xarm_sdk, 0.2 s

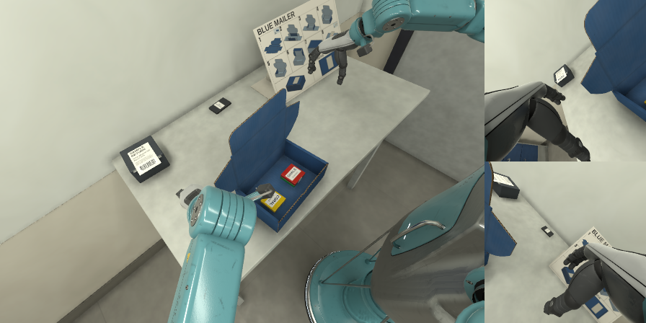R 540 -201 223, 1 0 -100, 99 11 1, 80, tips 15 -1 124, 21 95 125, 4 95 125. L 437 327 202, 0 1 -100, -100 -10 0, 96, tips 15 12 123, 21 -105 125, 4 -106 126. Base. Camera 215 363 675, 48 -32 -82, -66 -75 -10
right.set_servo_cartesian([539.9, -201.5, 223.0, 179.5, -0.1, 96.1])
right.set_gripper_position(711)
right.move_thumb(15.1, -0.7, 124.4)
right.move_index(21.1, 94.5, 125.4)
right.move_middle(3.6, 94.6, 125.3)
left.set_servo_cartesian([437.2, 327.4, 202.2, -179.8, 0.5, -84.3])
left.set_gripper_position(850)
left.move_thumb(14.8, 11.8, 123.1)
left.move_index(21.2, -104.8, 124.5)
left.move_middle(3.7, -106.2, 125.5)
base.move(0.0, 0.0, 0.0)

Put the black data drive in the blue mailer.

right.set_servo_cartesian([540.0, -201.1, 222.7, 179.5, -0.1, 96.1])
right.move_thumb(15.0, -0.7, 124.4)
right.move_middle(3.6, 94.7, 125.3)
left.set_servo_cartesian([437.5, 327.7, 202.0, -179.9, 0.5, -84.3])
left.move_thumb(14.8, 11.8, 123.2)
left.move_index(20.9, -105.4, 124.7)
left.move_middle(3.4, -105.5, 125.5)
base.move(14.8, 3.5, 1.7)
